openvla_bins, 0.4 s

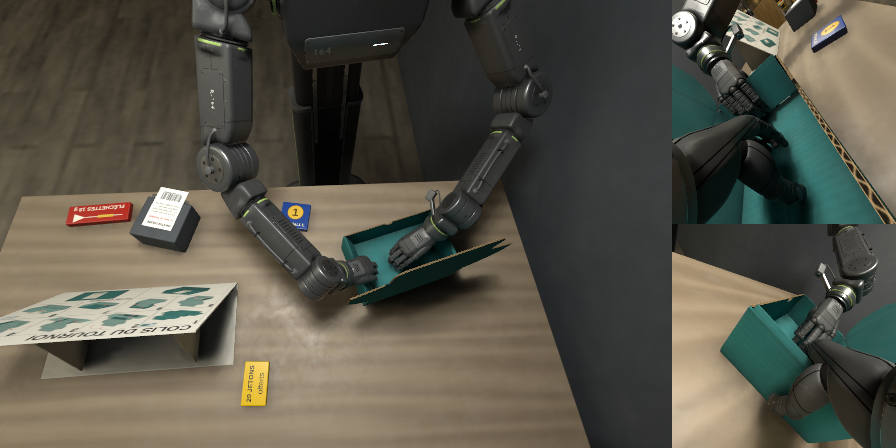R 54 126 831, 4 40 92, 89 -43 15, 27, tips 13 23 103, 17 64 105, 3 63 105, -10 60 103, -23 61 92. L 181 73 874, -5 43 90, 88 -42 24, 56, tips 12 -7 105, 17 -71 106, 3 -80 105, -11 -80 103, -23 -81 89. Base. Camera 829, 4 -43 -90

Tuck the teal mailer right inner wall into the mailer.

127 129 128 128 128 128 27 129 133 127 128 124 127 128 126 128 128 127 127 128 127 128 128 128 128 128 128 128 217 128 128 128 128 128 128 128 128 128 128 128 128 128 128 128 128 128 128
